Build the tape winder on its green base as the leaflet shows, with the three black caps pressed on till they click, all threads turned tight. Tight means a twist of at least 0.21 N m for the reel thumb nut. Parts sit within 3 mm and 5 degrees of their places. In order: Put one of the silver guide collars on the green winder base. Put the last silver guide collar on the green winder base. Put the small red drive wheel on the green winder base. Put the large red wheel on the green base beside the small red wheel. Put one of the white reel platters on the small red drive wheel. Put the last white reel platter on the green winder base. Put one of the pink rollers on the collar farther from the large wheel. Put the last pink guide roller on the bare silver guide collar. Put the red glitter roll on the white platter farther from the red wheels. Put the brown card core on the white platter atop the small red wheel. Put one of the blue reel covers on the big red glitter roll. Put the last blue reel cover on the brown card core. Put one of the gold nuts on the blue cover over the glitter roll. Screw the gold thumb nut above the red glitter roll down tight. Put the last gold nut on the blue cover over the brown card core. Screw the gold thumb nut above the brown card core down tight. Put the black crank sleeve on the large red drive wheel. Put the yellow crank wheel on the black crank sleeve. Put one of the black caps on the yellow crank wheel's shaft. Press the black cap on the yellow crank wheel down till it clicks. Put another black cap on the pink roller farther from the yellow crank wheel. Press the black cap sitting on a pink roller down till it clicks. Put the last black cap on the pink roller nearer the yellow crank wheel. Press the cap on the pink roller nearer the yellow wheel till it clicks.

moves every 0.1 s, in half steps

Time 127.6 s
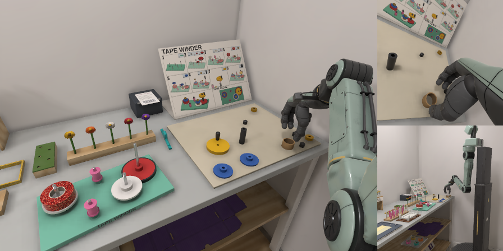C533 R588600401500600500500500600053t519520649i531592650m508593650r486548580e565571294

R500516500t500503500r500500499
R499532499t500501500i500499500r501500500
R499540499r500500501
R500542500t500501500i500498500m500498500r500500501
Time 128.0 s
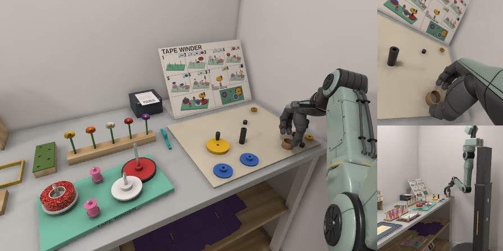C533 R588607401500600500500500600050t519521649i530591650m508591650r487548580e564571293

R500538500t500505500i500496500m500496500
R500528500t500504500i500498500m500498500r500500498
R500514500t500501500i500499500m500499500r500500499
Rt500500499i500499500m500499500
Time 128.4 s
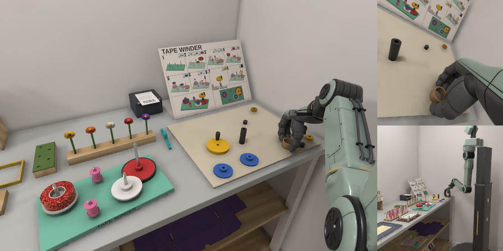C533 R588612401500600500500500600044t520525649i530588650m508588650r487548579e564571291

Rt500503499i500497499m500498499r500500499
Rt500501500i500498500m500499500r500500501
Rt500503501i500496500m500496500
Rt500503500i500496500m500496500
Rt500504500i500495500m500495500
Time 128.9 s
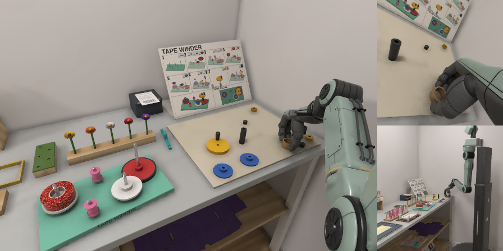C533 R588612401500600500500500600035t520528649i530582650m508583650r487548580e564571291

Rt500504500i500496500m500495500
Rt500499500i500495500m500495500
Rt500503499i500499499m500500499r500500499
Rt500504499r500500497
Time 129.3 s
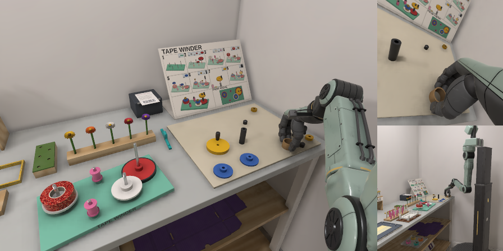C533 R588612401500600500500500600033t520527649i531579650m508580650r487548580e564571291

Rt500507499i500499500m500499500r500500496
Ri500498500r500500496
Rt500504500m500497500
Rr500501498
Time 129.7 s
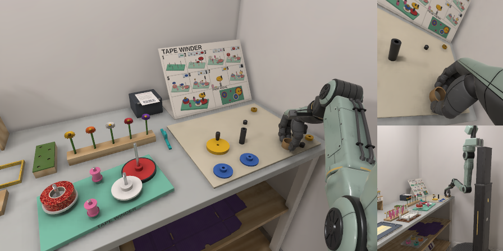C533 R588612401500600500500500600032t519529649i531581650m508581650r487548575e564571291

hold
R500496500
R496480498
R488462495500498500500
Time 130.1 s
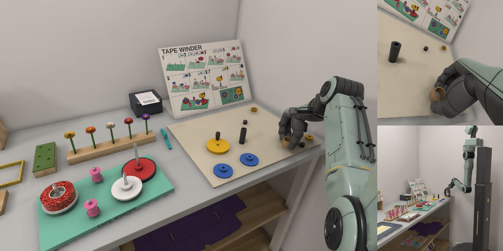C533 R587609401500600500500500600033t519529649i531580650m508581650r487549574e564571291

R458464484500492500500
R427476469500486500500
R407484462499484501500
R403484461499482501500
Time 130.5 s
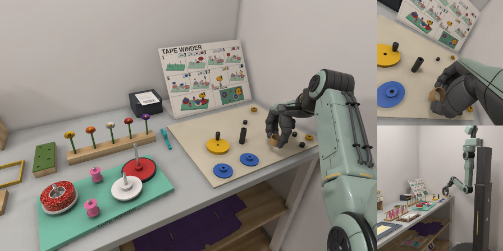C533 R571604394501600500490500600033t519529649i531580650m508581650r487549574e562571285

R404486462500482500500
R404488462500482503500
R404486462500482503500
R404486462499482501500t501505499r500500499
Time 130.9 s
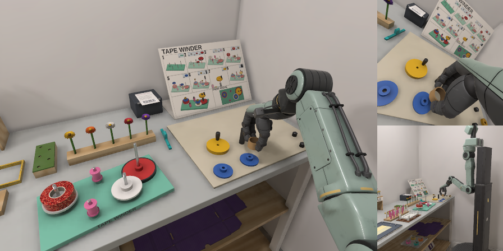C533 R550601386501600500477500597033t519529649i531580650m508581650r487549574e562571277

R403488461499482501500
R401486462500482503500
R403486461500484503500
R404486462499484501500
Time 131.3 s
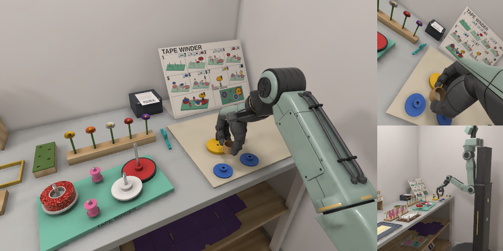C533 R529598377501600501465500594032t520530649i531581650m508581650r487549573e566570273

R403486464499482501500
R403488464500482503500
R401486462500482503500
R403486461499482501500
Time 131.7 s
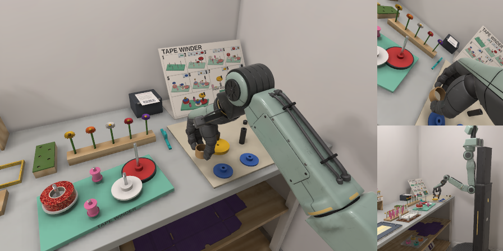C533 R508594369501600501453500588032t520530649i531581650m508581650r487549573e568571276

R403486461499482501500
R403486464498482504500
R403486464497482503500
R401486462499482501500
